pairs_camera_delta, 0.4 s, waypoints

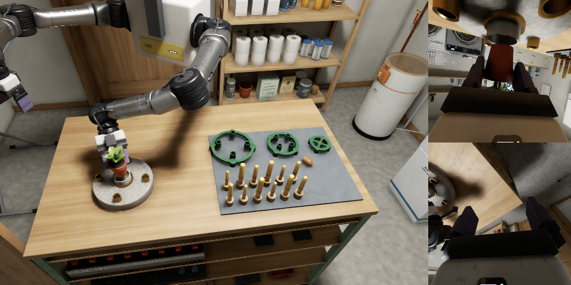R -651 -131 926, -2 68 73, -92 -31 26, 94. L -327 69 965, 28 96 -1, 92 -27 27, 55. Base. Camera 882, 2 -68 -73

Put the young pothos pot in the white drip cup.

R: position x=+0 y=+0 z=+0 | L: position x=-1 y=+15 z=+13 rotation rx=-0.1 ry=+0.0 rz=+0.0 grip=-10 | base forward=+0 left=+0 turn_left=+0.0
